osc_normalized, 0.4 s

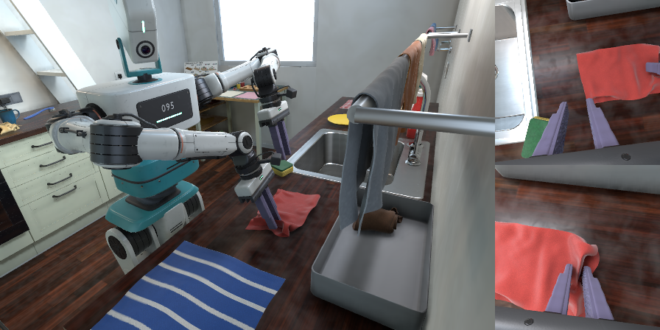R 490 20 929, 30 16 -94, 8 -99 -14, 19. L 417 229 1044, 26 1 -97, 4 -100 0, 32. Base. Camera 823 -566 1444, -52 73 -44, 83 55 -6

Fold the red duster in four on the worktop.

[0.004, 0.018, -0.006, 0.001, -0.003, -0.001, 0.87, 0.000, 0.000, 0.000, 0.000, 0.000, 0.000, 0.50, 0.000, 0.000, 0.000]
